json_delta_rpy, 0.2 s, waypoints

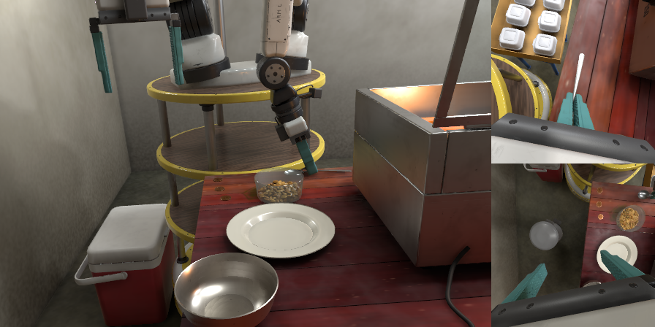R 550 -352 293, 0 0 -100, 0 100 0, 110. L 435 39 17, 10 33 -94, 95 -31 0, 5. Camera 1266 -424 392, -88 31 -35, 35 94 -6

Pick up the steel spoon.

{"right": {"position": {"x": 0.4, "y": 0.6, "z": -0.5}, "rotation": {"roll": 0.3, "pitch": 0.2, "yaw": -0.5}}, "left": {"position": {"x": 0.4, "y": -0.4, "z": 2.3}, "grip": 0.00}}
